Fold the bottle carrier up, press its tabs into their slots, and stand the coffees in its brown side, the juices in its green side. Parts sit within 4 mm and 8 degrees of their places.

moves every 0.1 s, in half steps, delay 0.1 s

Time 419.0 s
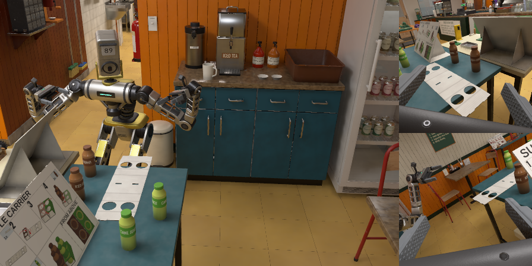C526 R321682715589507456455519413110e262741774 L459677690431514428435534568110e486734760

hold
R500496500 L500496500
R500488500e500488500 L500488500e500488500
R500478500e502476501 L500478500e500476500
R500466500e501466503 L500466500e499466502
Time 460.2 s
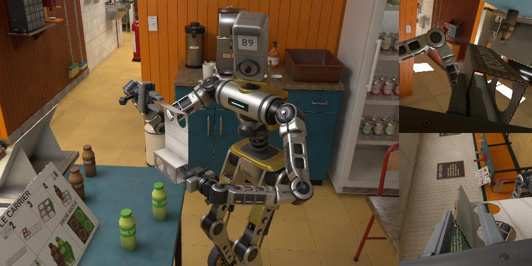C526 R468632569561500421491599493042e458688653 L487693561439501579421500439002e592696526

hold
hold
R501502503493500510500
R506502512481500526500
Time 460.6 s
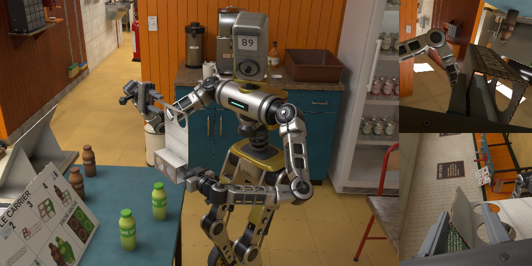C526 R468632570561500421488599491045e458688653 L487693560439501580420500439002e592695526

R510502520464500547500
R514504527452500563500e512520503
R516506528445500573500e516524499
R518510522441500576500
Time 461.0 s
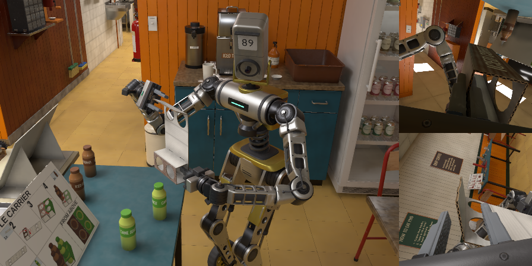C526 R471633574561500421455582466045e459690654 L487693561439501580420500439002e592695526

R521514512441500576500
R520520501443500577500
R517522493449500569500
R515518492460498552500
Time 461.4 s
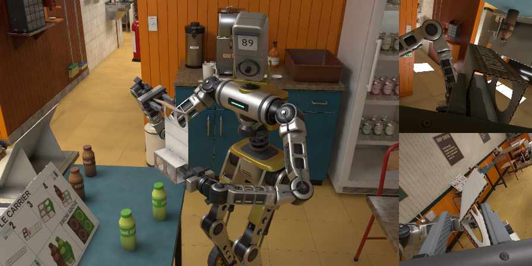C526 R475636576560500420423526442045e463695654 L487693561439501580420500439002e592696526

R509512495475500534500e514512489
hold
R500502500498500504500
hold
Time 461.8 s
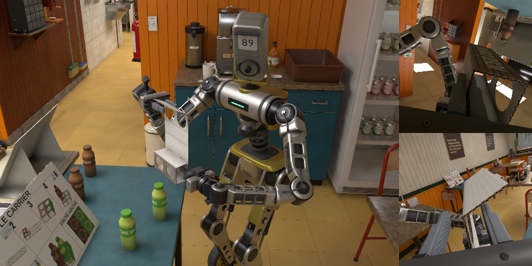C526 R476638575561500420420500439045e466698652 L487693561439501580420500439002e592695526

R500500500
R500500500501500498460
R500500500500500500460
R500500500500500500463
hold
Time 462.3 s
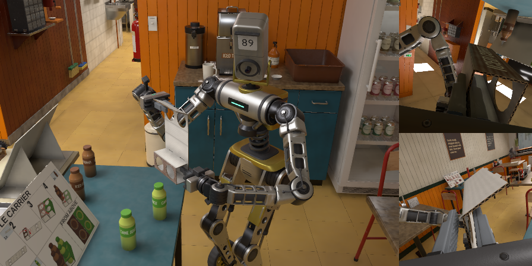C526 R476638575561500420420500439006e466698652 L487693561439501580420500439002e592695526

hold
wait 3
R498500499511500486500 L498500499497500505500
R495504496525500467500 L496502498493500510500
R492508494534500452500 L495502496489500513500
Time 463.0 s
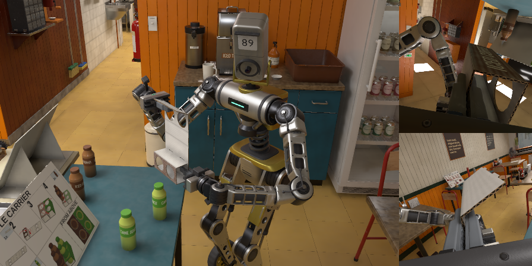C526 R476638575561500420421505440003e466698652 L487693561439500580420498439002e592696526

R490512493543498443500 L492502494489498514500
R492518494547498439500 L490500493487498518500
R494524495547500439500e504506511 L490500493487498518500
R497528496548500437500 L492500494486500520500
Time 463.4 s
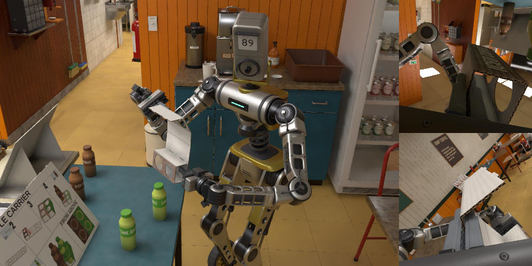C526 R474641573561500421432551448003e465698654 L486693560439500580422484440002e590697527

R499532497548498437500 L492498494486500520500
R502538501547498439500 L490498493483498521500
R505540503547498439500 L490498493482498524500
R510544507547500439500 L488498492477500529500
